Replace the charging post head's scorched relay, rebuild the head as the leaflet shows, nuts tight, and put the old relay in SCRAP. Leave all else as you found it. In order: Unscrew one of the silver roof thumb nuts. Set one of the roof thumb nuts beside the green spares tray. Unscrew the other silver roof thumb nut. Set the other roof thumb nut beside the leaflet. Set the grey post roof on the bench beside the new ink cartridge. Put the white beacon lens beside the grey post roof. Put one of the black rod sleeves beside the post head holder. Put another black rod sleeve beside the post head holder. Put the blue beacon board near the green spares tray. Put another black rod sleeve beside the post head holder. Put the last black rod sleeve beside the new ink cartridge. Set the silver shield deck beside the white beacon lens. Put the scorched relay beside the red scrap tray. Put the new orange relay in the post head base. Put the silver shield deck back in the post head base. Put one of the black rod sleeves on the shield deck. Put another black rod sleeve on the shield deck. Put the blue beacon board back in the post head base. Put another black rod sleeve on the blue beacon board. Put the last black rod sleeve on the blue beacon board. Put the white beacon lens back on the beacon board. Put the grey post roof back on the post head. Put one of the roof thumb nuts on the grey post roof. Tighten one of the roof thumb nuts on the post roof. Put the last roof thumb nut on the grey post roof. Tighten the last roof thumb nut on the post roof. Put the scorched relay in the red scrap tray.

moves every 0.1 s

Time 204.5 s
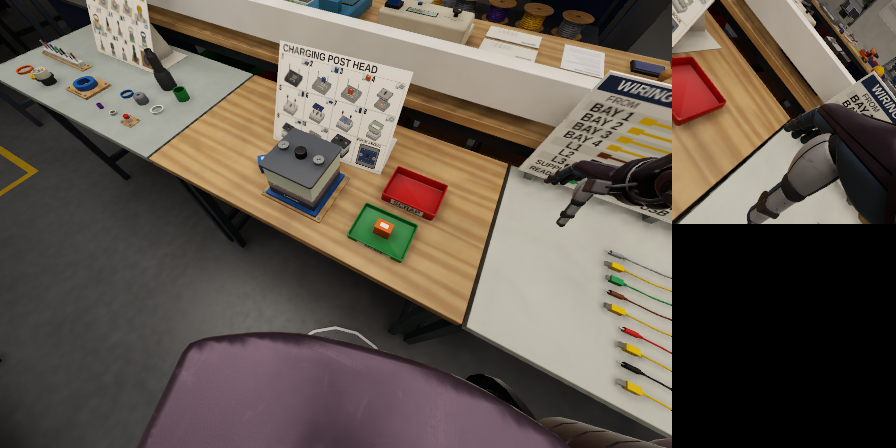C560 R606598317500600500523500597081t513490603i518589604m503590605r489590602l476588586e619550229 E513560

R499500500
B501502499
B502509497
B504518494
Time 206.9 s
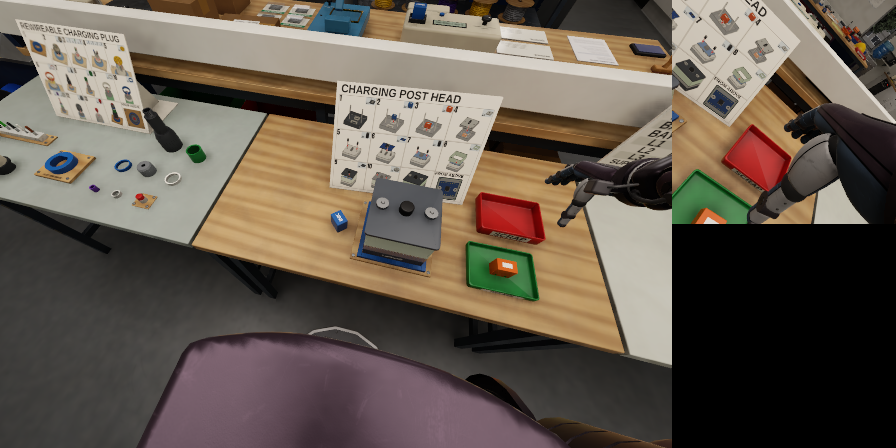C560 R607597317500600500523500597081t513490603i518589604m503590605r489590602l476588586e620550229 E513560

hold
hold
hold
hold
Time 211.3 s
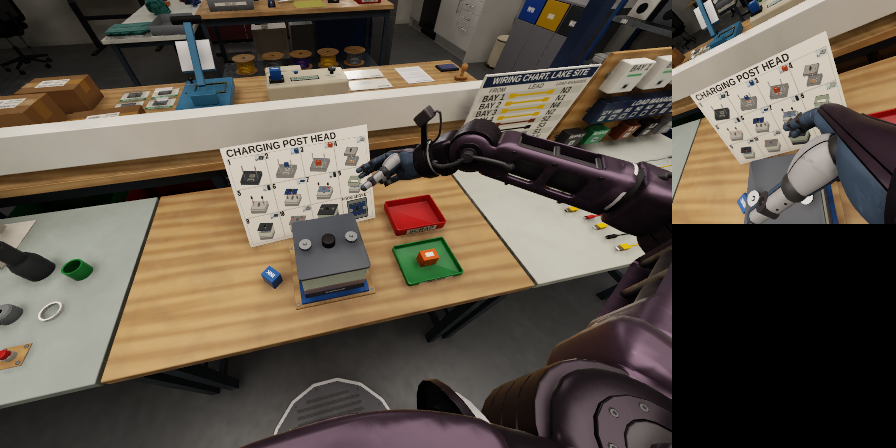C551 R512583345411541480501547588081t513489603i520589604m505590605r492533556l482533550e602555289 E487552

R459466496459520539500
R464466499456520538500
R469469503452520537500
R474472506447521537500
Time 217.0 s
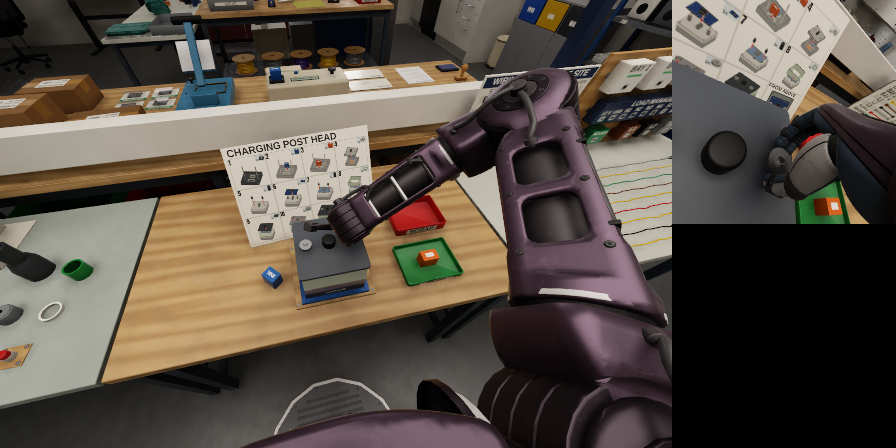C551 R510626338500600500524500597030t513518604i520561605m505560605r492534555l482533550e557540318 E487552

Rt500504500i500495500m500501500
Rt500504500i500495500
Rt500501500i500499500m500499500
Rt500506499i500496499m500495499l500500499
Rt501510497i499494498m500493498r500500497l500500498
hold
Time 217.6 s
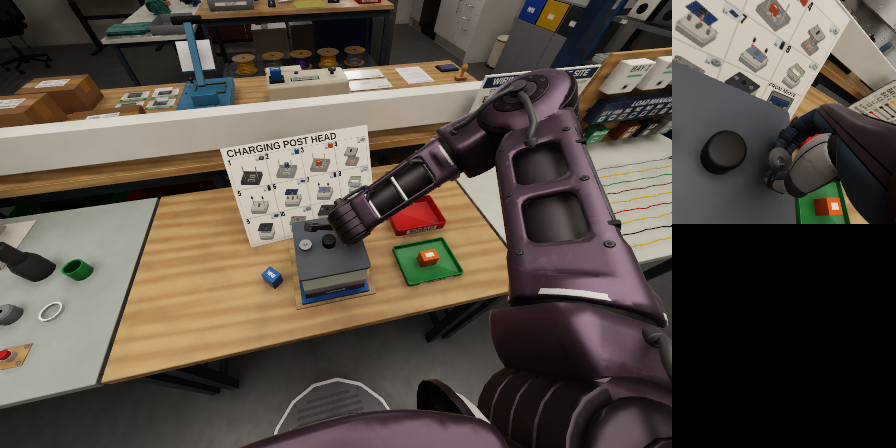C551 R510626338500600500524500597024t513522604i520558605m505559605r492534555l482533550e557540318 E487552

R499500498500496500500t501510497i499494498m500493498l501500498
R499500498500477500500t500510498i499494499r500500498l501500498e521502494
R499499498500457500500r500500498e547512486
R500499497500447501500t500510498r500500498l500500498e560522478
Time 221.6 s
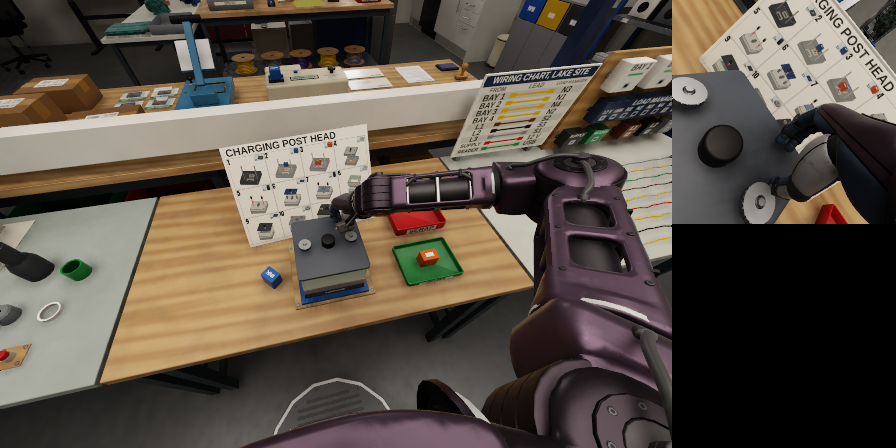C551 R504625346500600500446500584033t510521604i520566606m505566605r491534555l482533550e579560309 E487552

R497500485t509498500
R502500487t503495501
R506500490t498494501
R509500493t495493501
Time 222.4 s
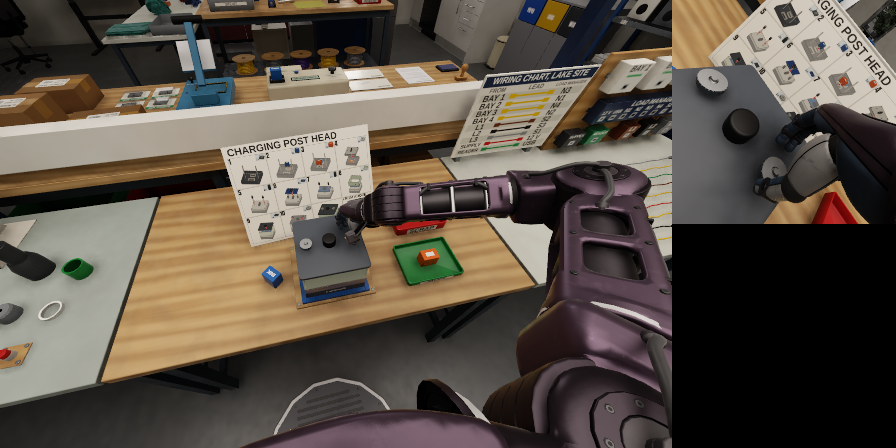C551 R509625342500600500446500584045t516508605i520566606m505566605r491534555l482533550e585561306 E487552

R501500513t491502499e497493503
R495499512t496504499e494495505
R491499509t499505500
R489499505t502505500
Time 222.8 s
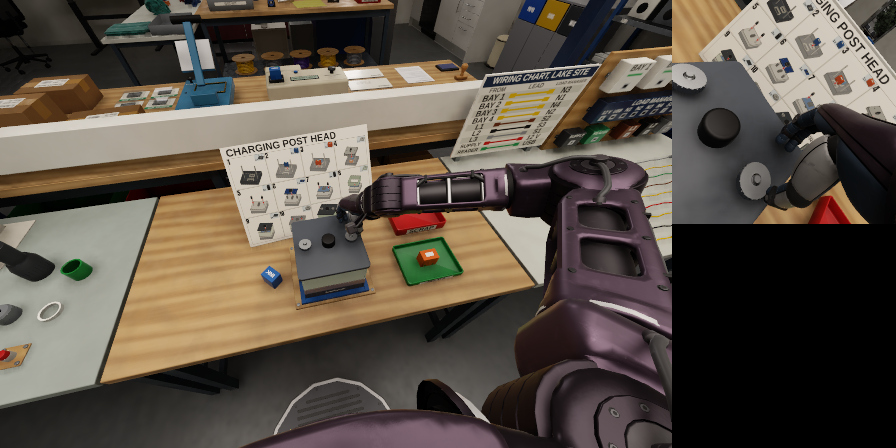C551 R509625346500600500446500584045t506509604i520566606m505566605r491534555l482533550e583559307 E487552

R487499501t505506501
R486499497t508506501
R487499492t511505501
R490499487t514503501
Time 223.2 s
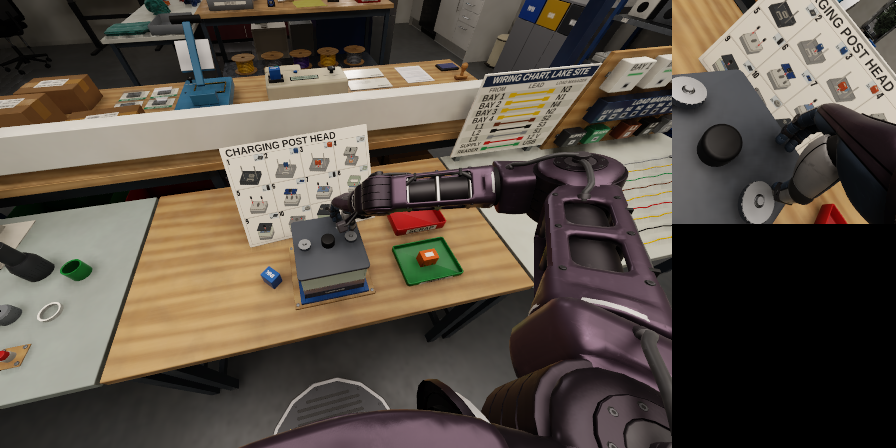C551 R505625347500600500446500584038t502516603i520566606m505566605r491534555l482533550e579560309 E487552

R495500484t515497501
R502500484t511493501
R508501487t506491501
R510500492t500492501
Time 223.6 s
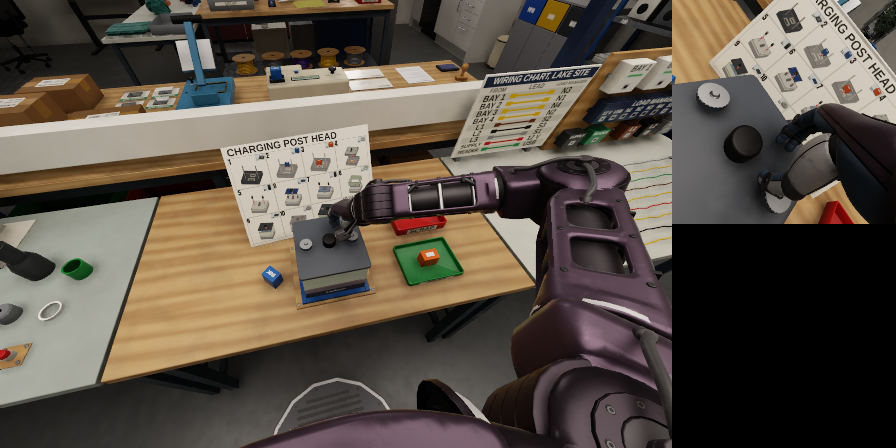C551 R505625341500600500446500584036t520517604i520566606m505566605r491534555l482533550e582561309 E487552

R511500497t497494501
R510500500t495496501
Rt493498500
Rt493500500
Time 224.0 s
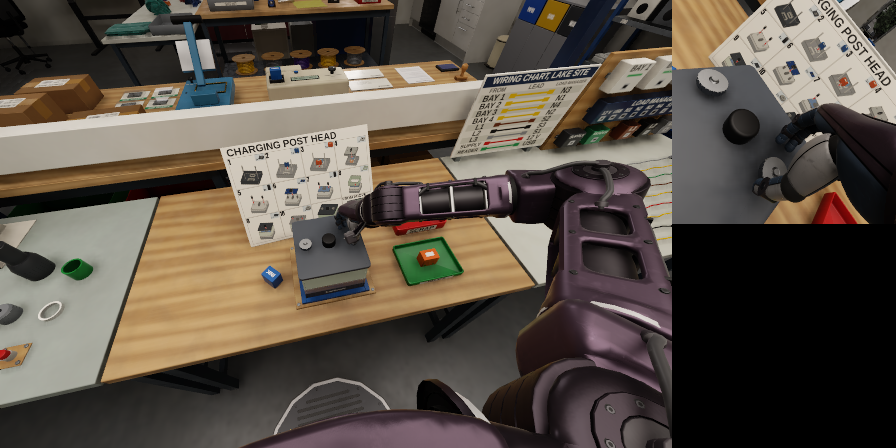C551 R509625341500600500446500584044t518510605i520566606m505566605r491534555l482533550e585561306 E487552

Rt493502500
Rt495503500
Rt496504499
Rt497505499
R502500504t498506499
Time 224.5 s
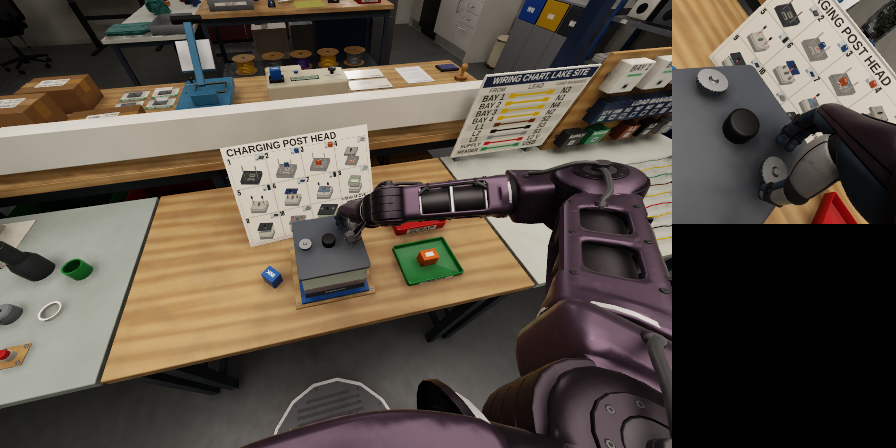C551 R509625341500600500446500584045t511509605i520566606m505566605r491534555l482533550e585561306 E487552

R504500508t499507499
R503499511t499508499
R499499513t499509499
R494499512t501510500
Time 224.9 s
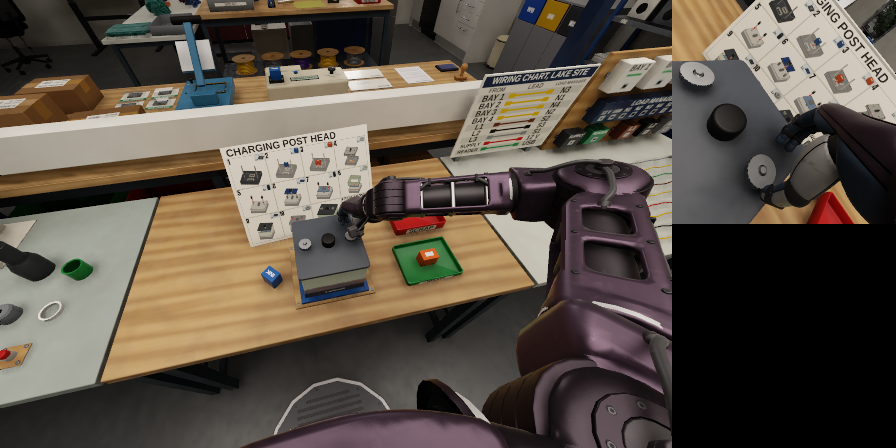C551 R510625345500600500446500584044t509509604i520566606m505566605r491534555l482533550e584560307 E487552

R489500509t503510500e490498507
R486500504t505510500e489496508
R485499498t507507500e489499507
R487499493t508504500
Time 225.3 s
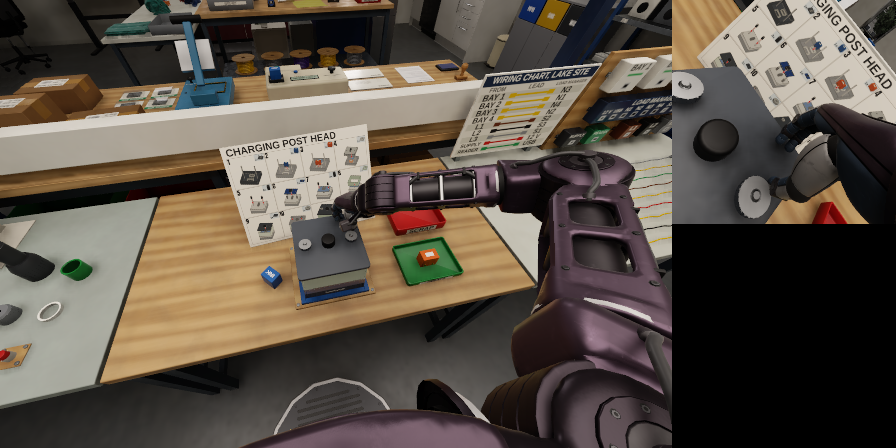C551 R506625347500600500446500584034t509520603i520566606m505566605r491534555l482533550e580559309 E487552

R490500489t507499501
R495500487t505496501
R500500487t503494501
R505500488t500493501
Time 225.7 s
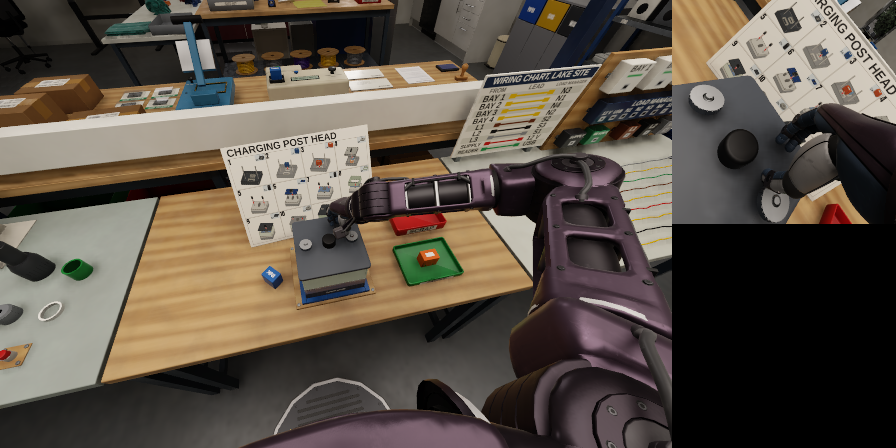C551 R504625343500600500446500584032t517521604i520566606m505566605r491534555l482533550e580560309 E487552

R508500490t498491501
R511500495t496491501
R513500499t494490500
R512500504t492492500
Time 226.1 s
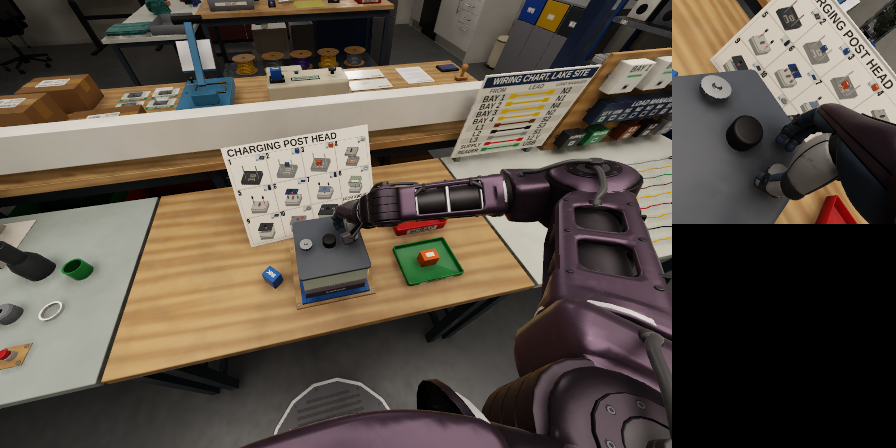C551 R508625340500600500446500584041t519512605i520566606m505566605r491534555l482533550e584561307 E487552

R510500509t491496499
R504499512t493500499
R498499512t495503500
R493499511t498504500
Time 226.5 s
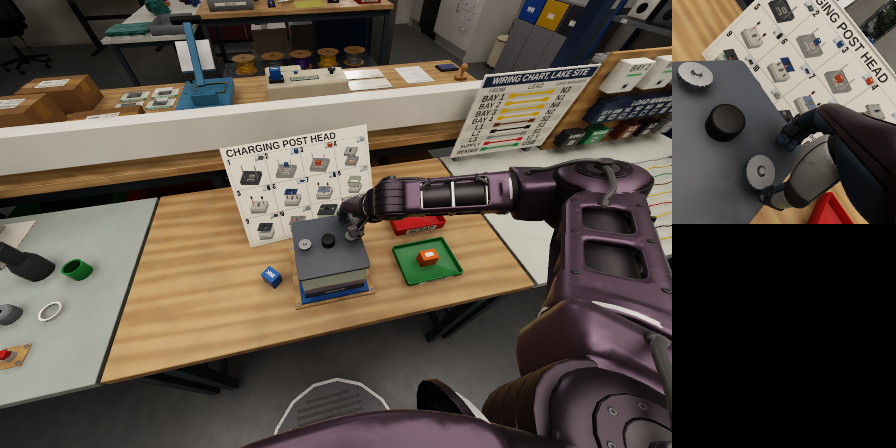C551 R510625345500600500446500584047t509506604i520566606m505566605r491534555l482533550e584560306 E487552

R490499508t500506500
R488499503t504507500
R486499499t506508500
R486500494t510508501
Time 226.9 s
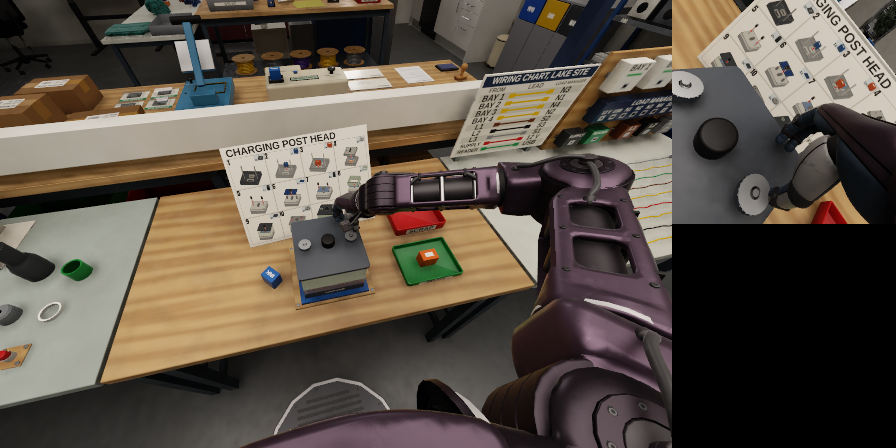C551 R506625347500600500446500584043t503511603i520566606m505566605r491534555l482533550e580560309 E487552

R487500489t512506501
R492500484t516503502
R498500483t515496502
R505500485t510492502e507497496
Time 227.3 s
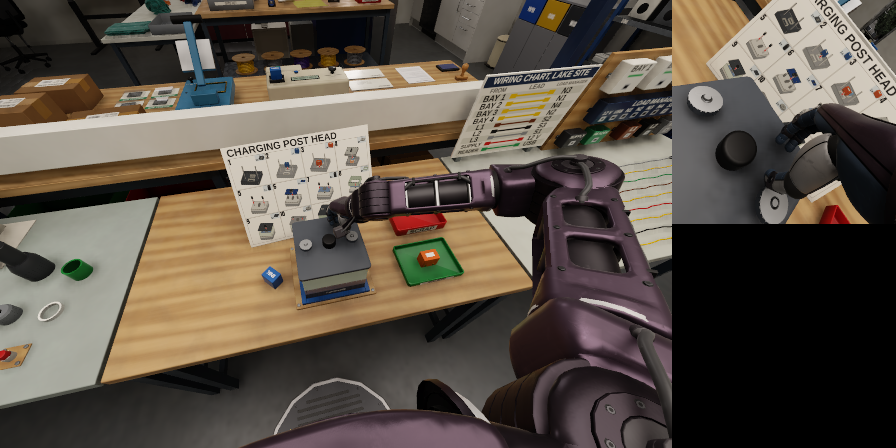C551 R504625343500600500445500584033t516520604i520566606m505566605r491534555l482533550e580561309 E487552

R509500490t503493501e510498494
R510500495t499494500e511499493
R511500499t496495500e511497493
R510500504t494496500e507498495
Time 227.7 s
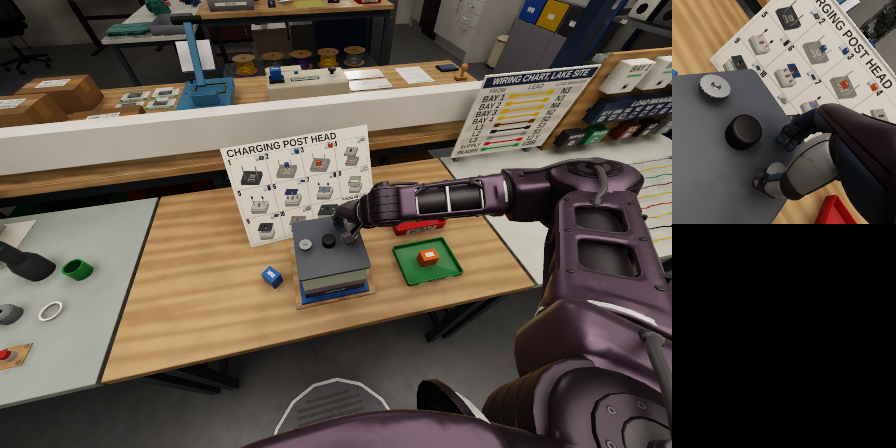C551 R507625340499600500446500584040t521513605i520566606m505566605r491534555l482533550e584560307 E487552

R508500509t493499500e505497497
R504500512t492502499e502499499
R500499513t491505499e497499502
R494499512t492509499e493498505
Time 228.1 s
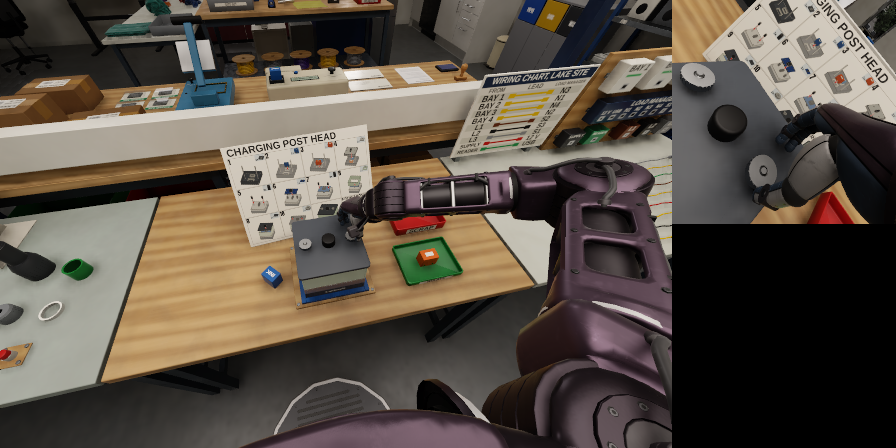C551 R510625345500600500446500584050t513504604i520566606m505566605r491534555l482533550e584560307 E487552

R489499510t495512500
R486499505t500513500
R485499500t504513500
R486499494t508510500
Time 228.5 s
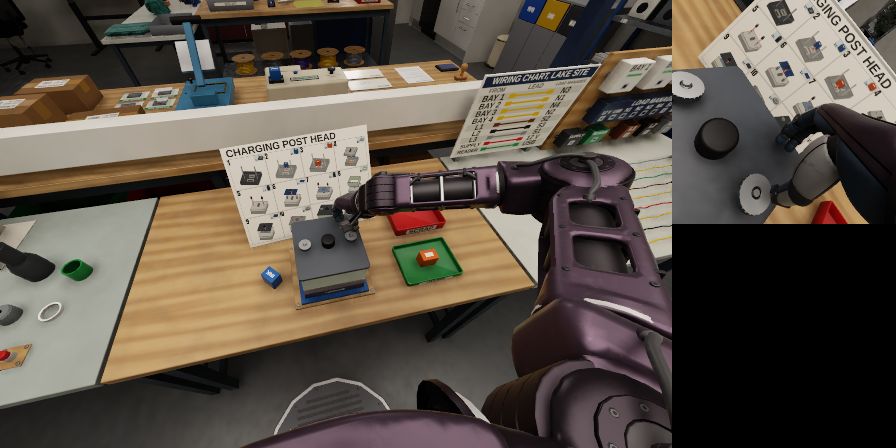C551 R506625347500600500446500584039t503515603i520566606m505566605r491534555l482533550e580560309 E487552

R488499489t511505500
R493499486t511500501
R499500485t509495502
R504501487t505492502
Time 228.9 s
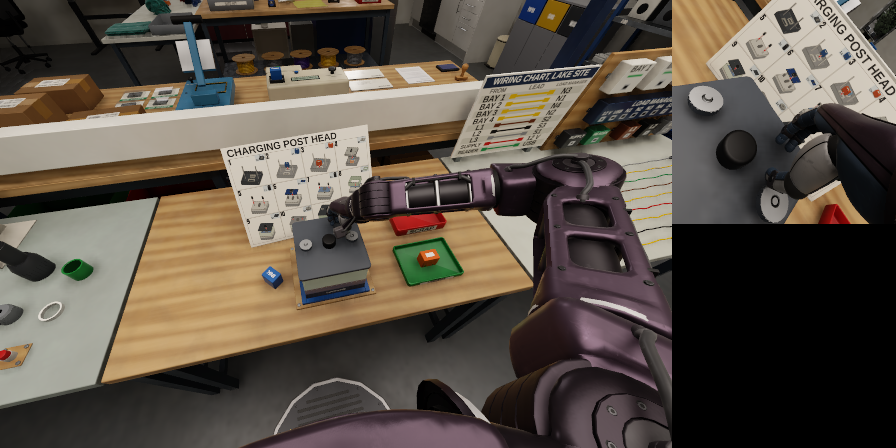C551 R504624343500600500446500584029t514524603i520566606m505566605r491534555l482533550e580560309 E487552

R508501490t503489502
R511500495t499488501
R513500499t496488501
R509500500t493490500
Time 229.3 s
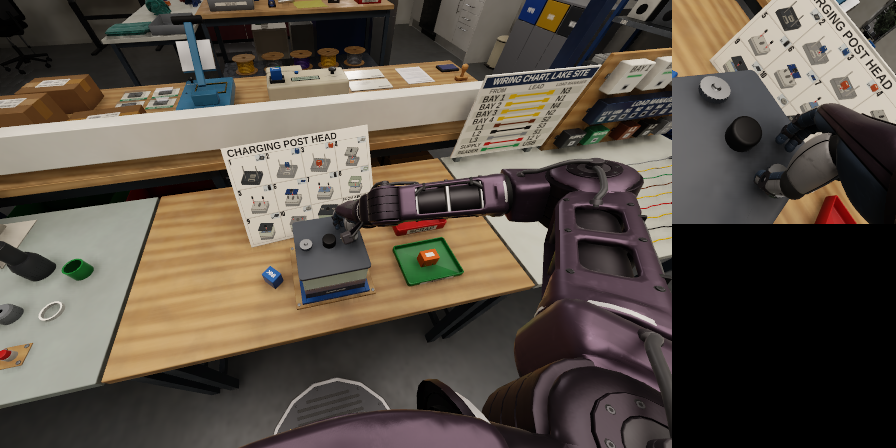C551 R508625340500600500446500584040t521514605i520566606m505566605r491534555l482533550e584561307 E487552

R504500501t491493500
Rt492498500
Rt495500500
Rt496503500
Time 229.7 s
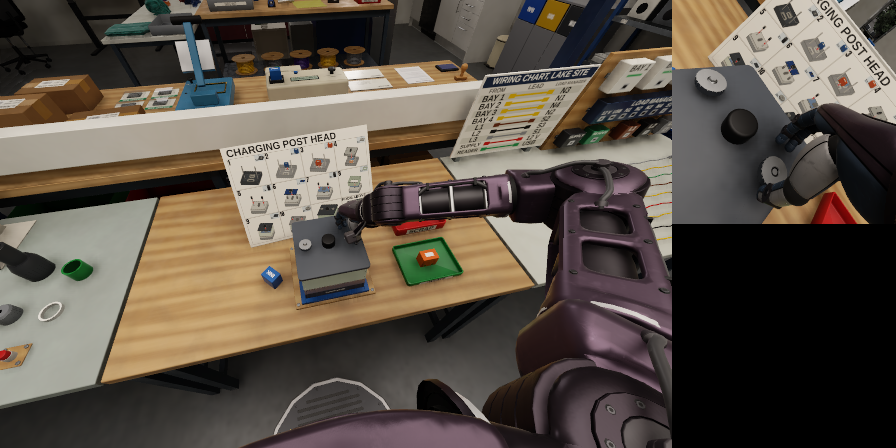C551 R508625341500600500446500584047t511507605i520566606m505566605r491534555l482533550e584560306 E487552

Rt498504500
R501499501t499505500
R503499505t500506500
R504499509t501506499
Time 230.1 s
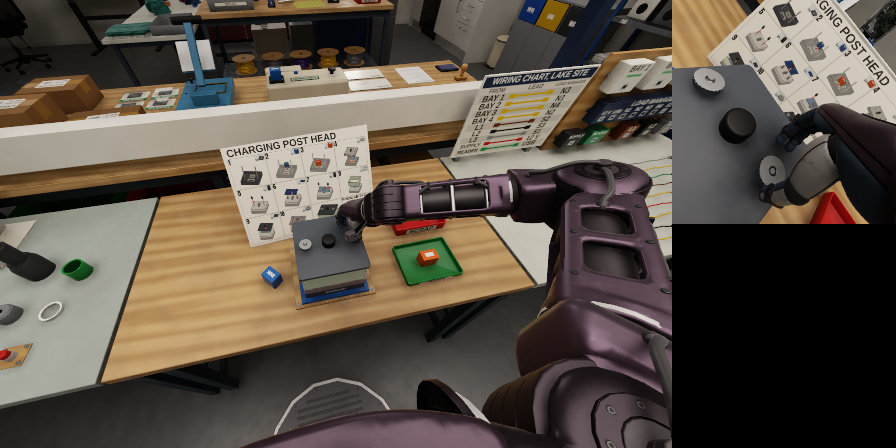C551 R509625342500600500446500584046t510508605i520566606m505566605r491534555l482533550e585560306 E487552

R501499512t501507499
R497499512t501509499
R491499510t502510500
R487499507t504511500
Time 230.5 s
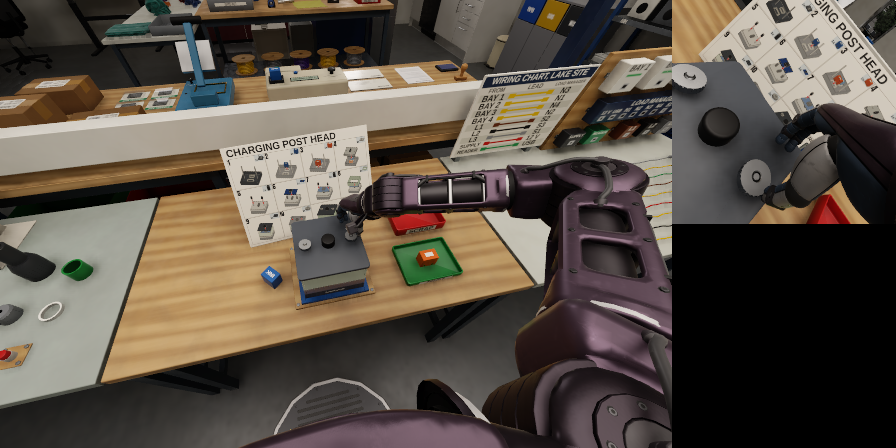C551 R509625346500600500446500584045t508508604i520566606m505566605r491534555l482533550e583560307 E487552

R485499501t506511500
R485499496t508508500e491500506
R487500490t510503500e494500504
R492500487e496501502
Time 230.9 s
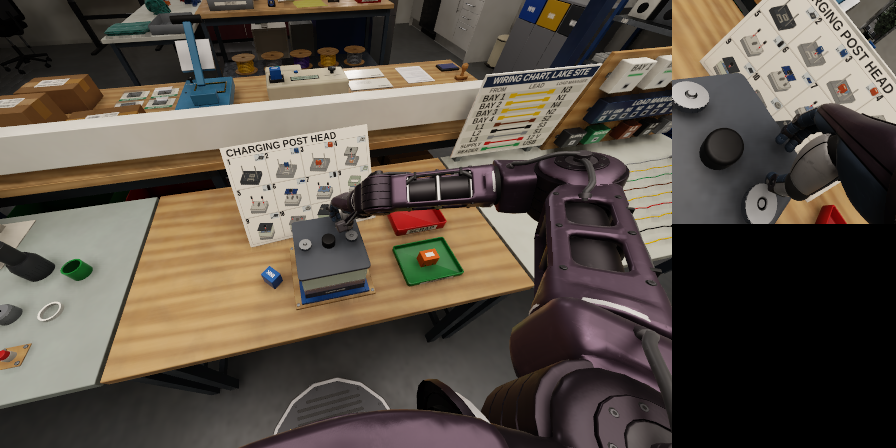C551 R504624346500600500445500584032t512521603i520566606m505566605r491534555l482533550e580560309 E487552

R498500487t505496501
R502500488t502494501
R506499490t499493501
R509500492t497492501
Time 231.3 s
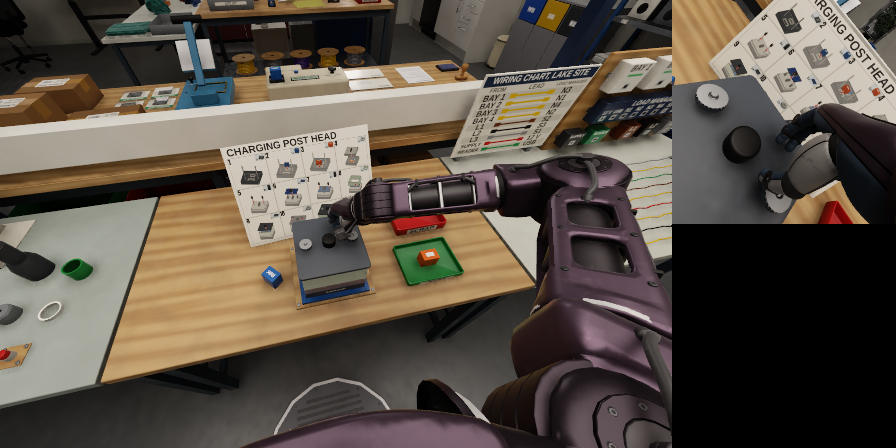C551 R505624341500600500446500584035t519519604i520566606m505566605r491534555l482533550e581560309 E487552

R511500496t495492501
R513500501t493492501
R511500507t491493500
R508500511t490498499
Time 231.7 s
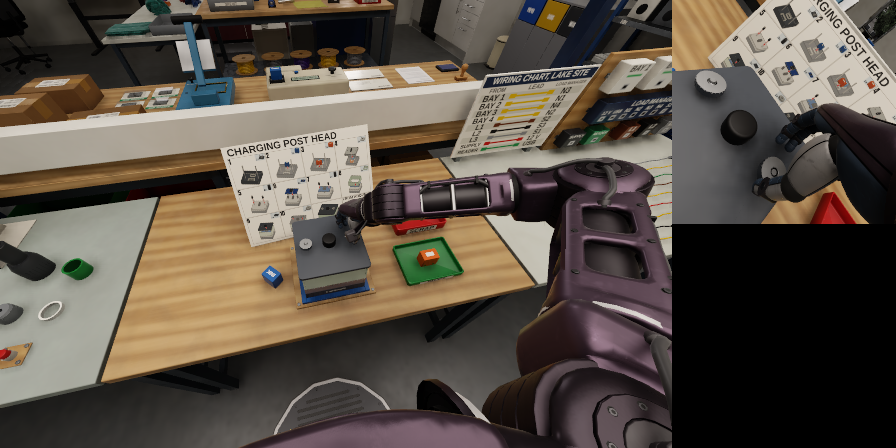C551 R509624341500600500446500584044t518509605i520566606m505566605r491534555l482533550e585560306 E487552

R501500513t492502499
R496499512t495504499
R491499509t499505500
R488499506t502506500
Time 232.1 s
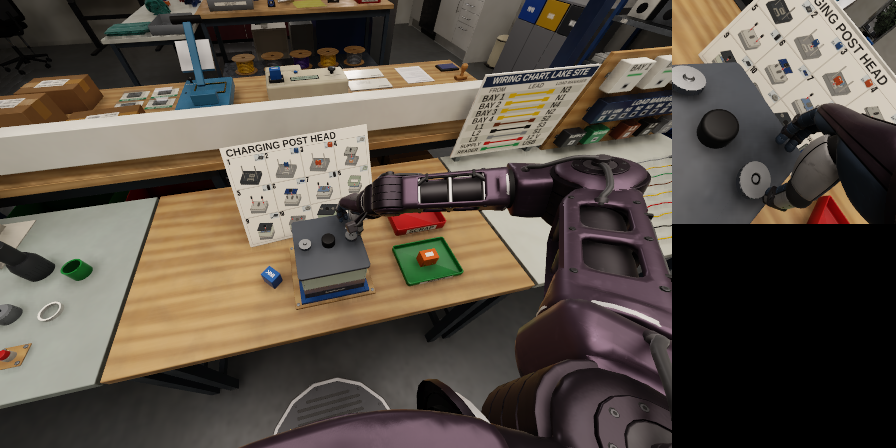C551 R509624346500600500446500584046t507508604i520566606m505566605r491534555l482533550e583559307 E487552

R487499501t505506501
R486499496t508507501
R487500491t510506501
R490500486t514504501e497499502
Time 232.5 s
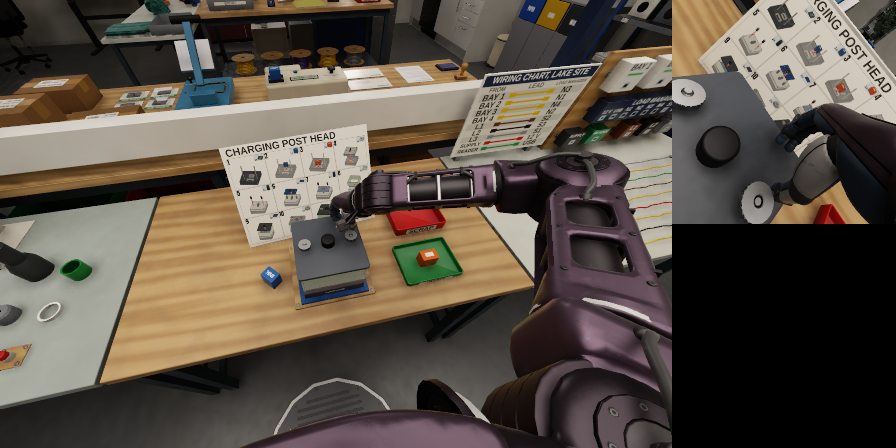C551 R504624346500600500445500584035t502518603i520566606m505566605r491534555l482533550e579560309 E487552

R495500483t516498501
R501500484t512493501
R507501487t507490501
R511500492t500493501
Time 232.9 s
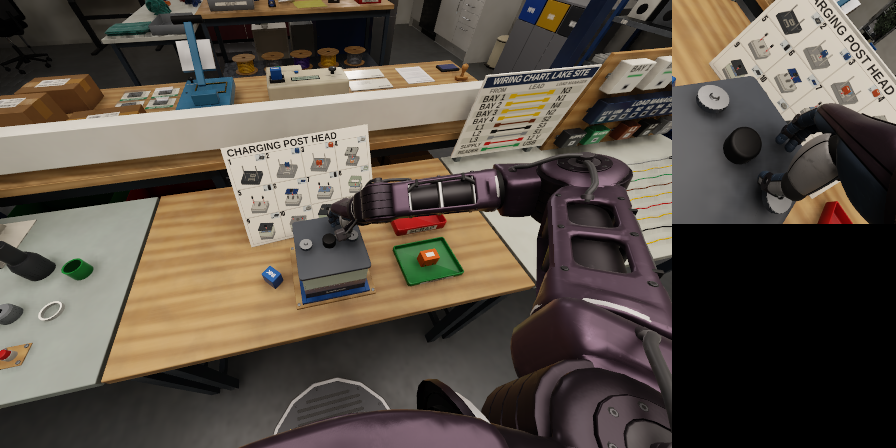C551 R505624341500600500446500584037t519517604i520566606m505566605r491534555l482533550e581560309 E487552

R511500497t495495501
R509500500t493497501
R505500501t492499500
Rt492502500
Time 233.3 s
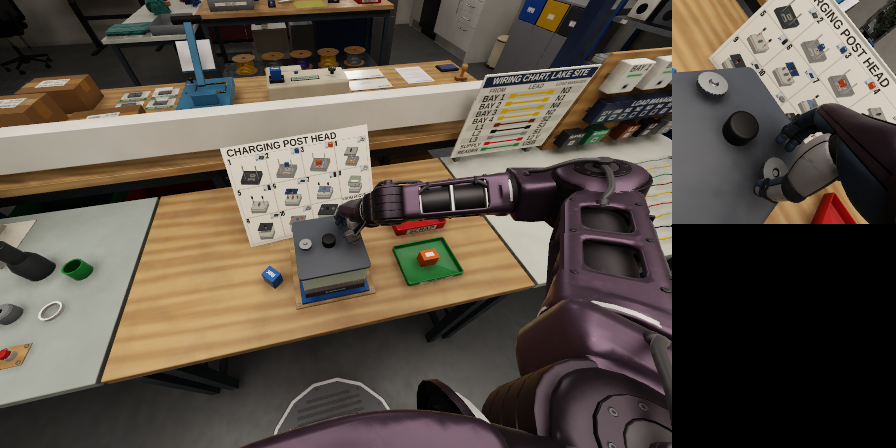C551 R509624341500600500446500584044t515509605i520566606m505566605r491534555l482533550e585560307 E487552

Rt494504499
hold
R500499501t497506499
R503499506
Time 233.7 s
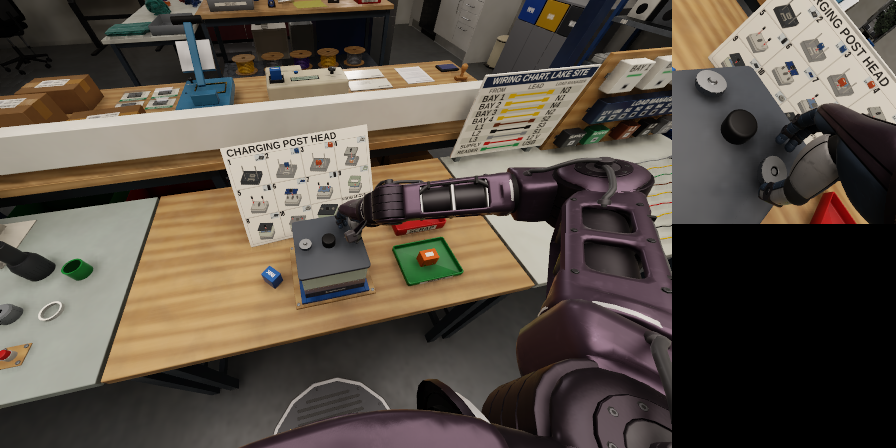C551 R509624341500600500446500584044t512509605i520566606m505566605r491534555l482533550e585560307 E487552

R504500510t498507499
R501500513t498508499
R496499513t499509499
R491499510t502507500
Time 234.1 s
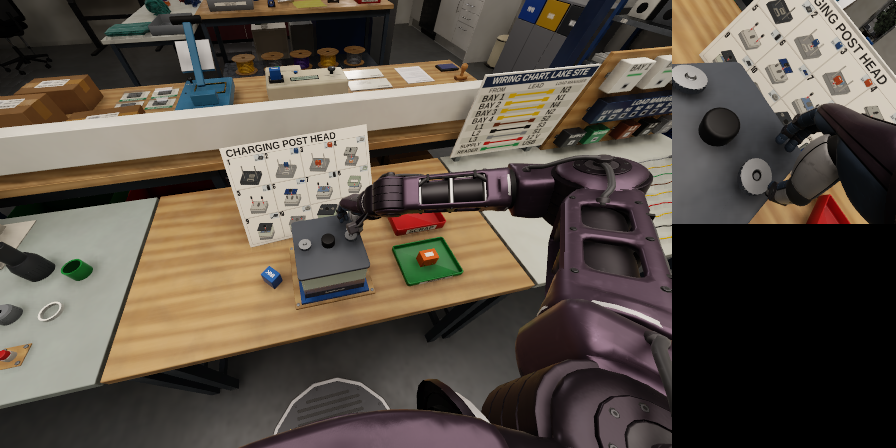C551 R509624346500600500446500584039t507515603i520566606m505566605r491534555l482533550e584559307 E487552

R488499505t504505500
R487499500t505502501
R488500496t506499501
R490500491t505496501
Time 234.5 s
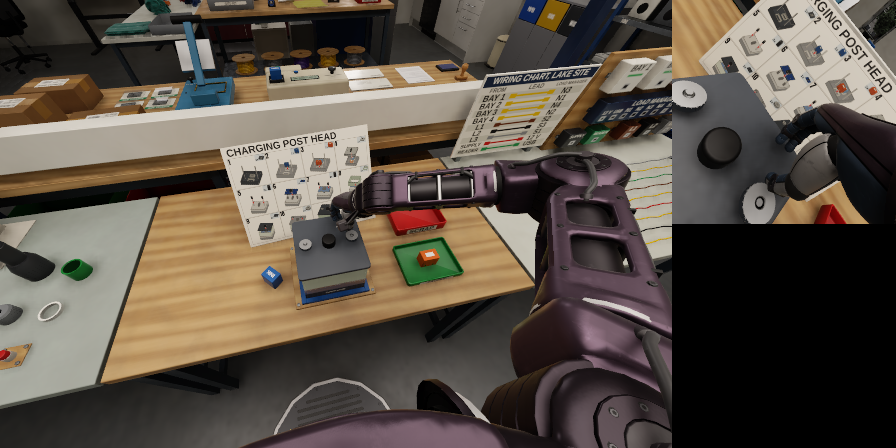C551 R504624346500600500446500584033t512521604i520566606m505566605r491534555l482533550e580560309 E487552

R493500488t504494501
R498500487t502493501
R502500487t500492501
R507500489t498492500e509497495
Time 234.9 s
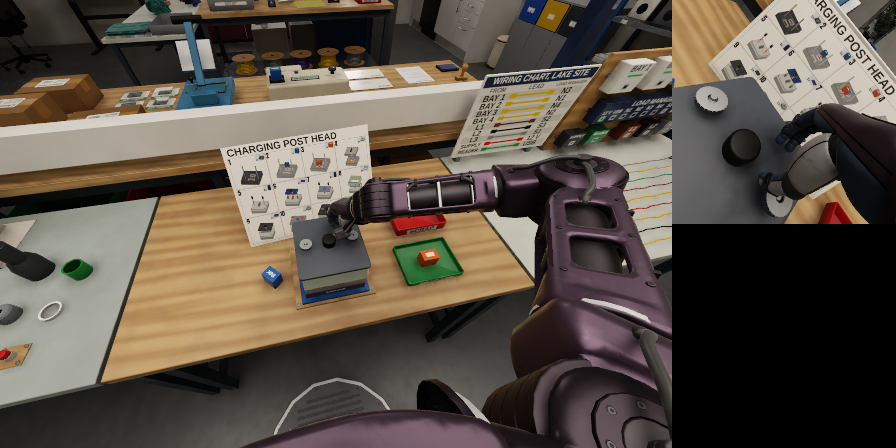C551 R504624342500600500446500584036t517517605i520566606m505566605r491534555l482533550e581561309 E487552

R512500491t496492500
R515501490t496495500
R514501490t496498500
R508500494t498501500
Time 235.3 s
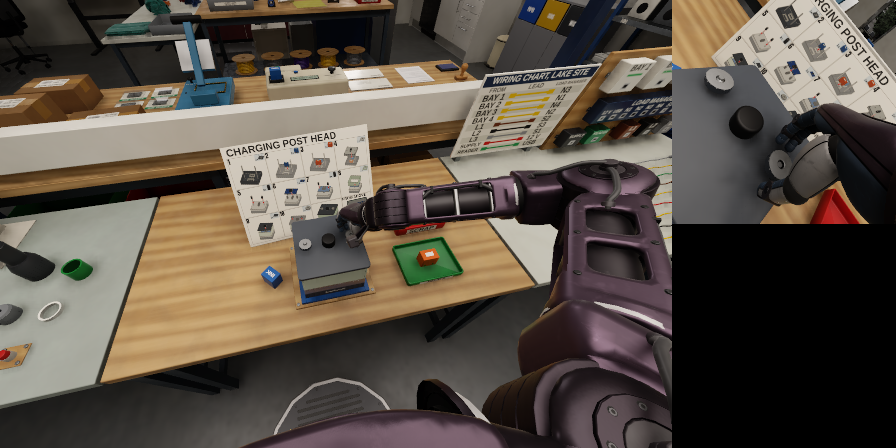C551 R510624338500600500446500584044t513509605i520566606m505566605r491534555l482533550e586560305 E487552

Rt499503500
R499500499
Rt500503500
Rt500505500i500494500m500495500
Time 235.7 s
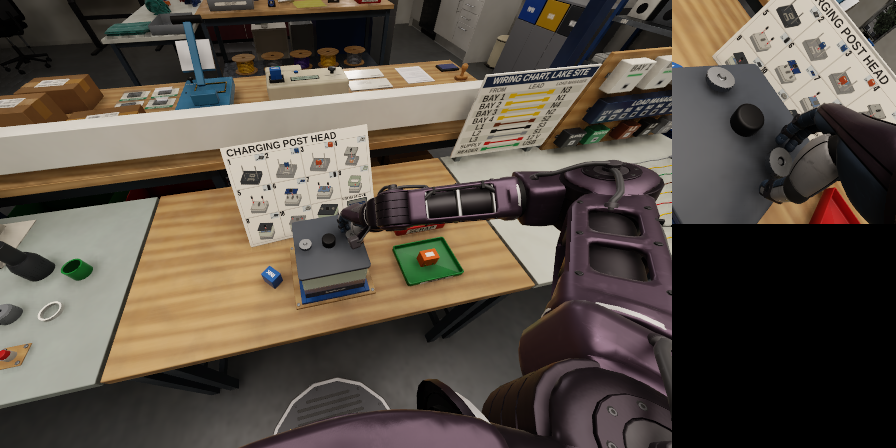C551 R510624338500600500446500584041t512512605i520566606m505566605r491534555l482533550e587560305 E487552

Rt500505500
Rt500505500i500494500m500495500
Rt500505500i500494500m500495500
Rt500505500i500494500m500495500
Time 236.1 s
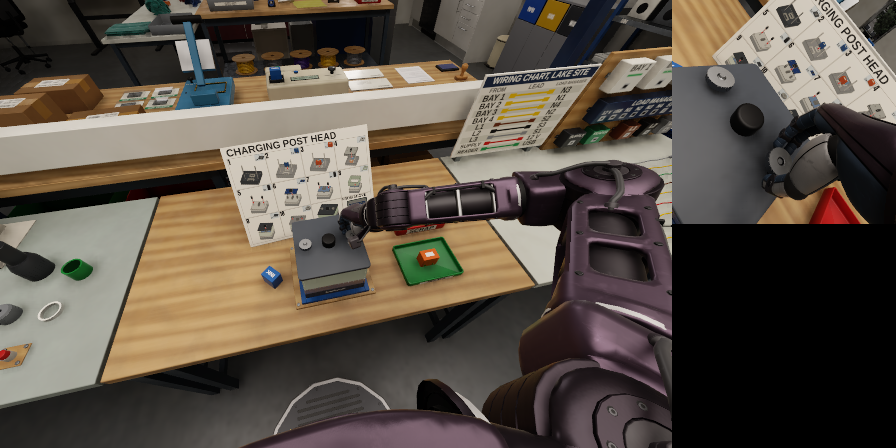C551 R510624338500600500446500584030t512517605i520559606m505560605r491534555l482533550e586560305 E487552

Rt500505500i500494500m500495500
Rt500505500i500499500m500500499
Rt500502499i499497499m500498499
Rt501506498i499495498m500496498
Rt501510497i499492498m500493498r500500497l500500498
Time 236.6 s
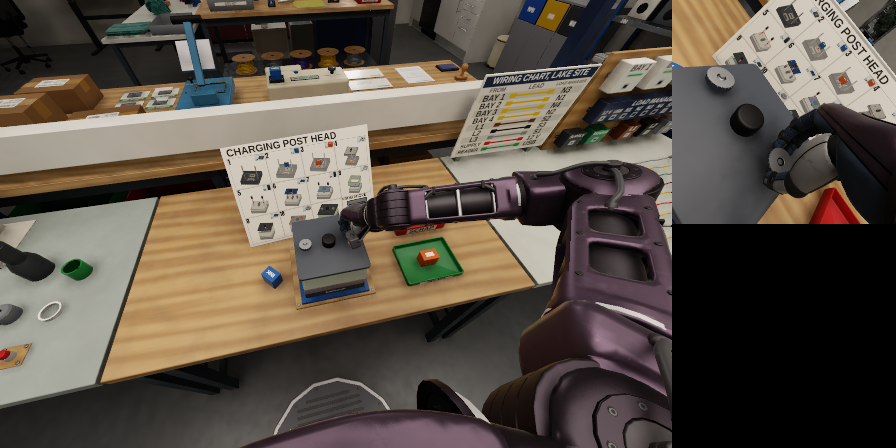C551 R510624338500600500446500584025t513521604i520557606m505559605r491534555l482533550e586560305 E487552

R499500499500492500500t501512497i499491498m500492498l501500498
R500500498499472499500i499492498
R500500498499458499500r500500498l501501498e502473501
R500499498500460500500r500500498
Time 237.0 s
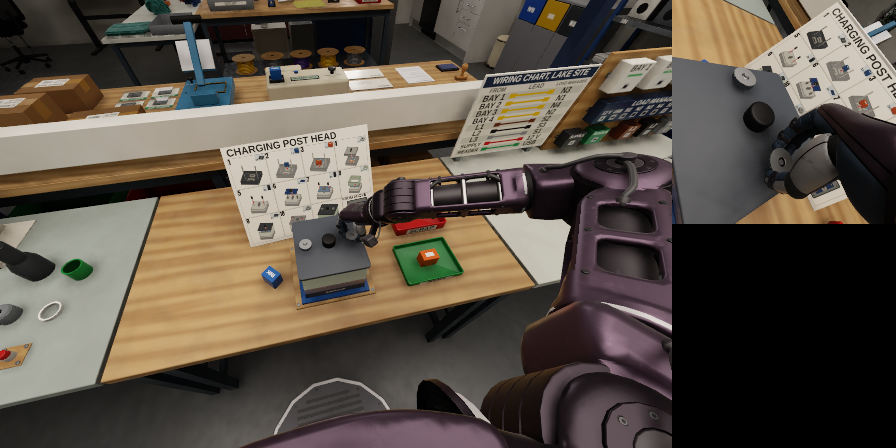C551 R510625337501600499420501560023t512522604i520555605m505558605r491534552l482533547e587555305 E487552

R501499500501468501500r500500498l500500498
R501499500500471500500e497500502
R500495500500477500500r500500498l500500498
R500486499500487501500
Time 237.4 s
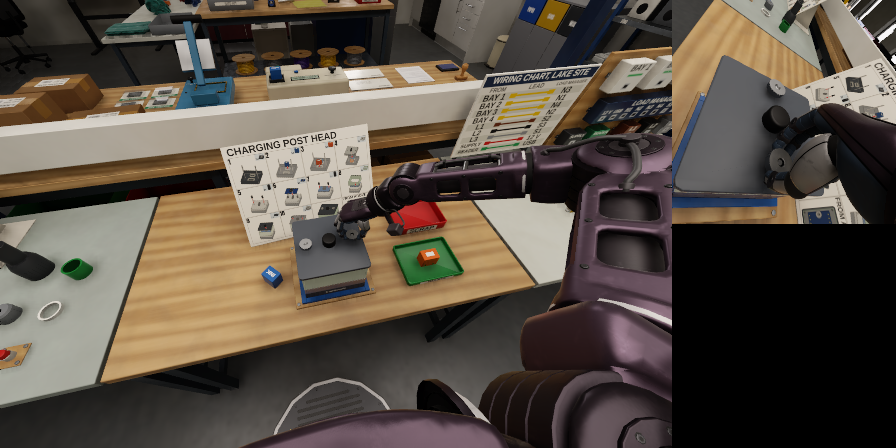C551 R511623338501600500402501521023t513521604i520555605m505558605r491534550l482533545e586551306 E487552

R507481494500499500500
R522485484500506500500r500501498l500501498
R535495476500509500500
R542507473500511500500
